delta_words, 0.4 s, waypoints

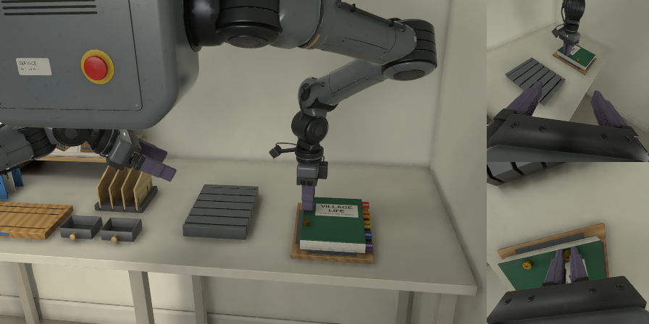R 143 615 1109, 0 100 0, 23 0 97, 14. L -189 435 981, 78 56 26, 32 0 -95, 94. Base. Camera 673, -2 41 91, 100 4 0

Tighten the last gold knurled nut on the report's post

R up 1 cw 35 close 5 L right 0 B500500500
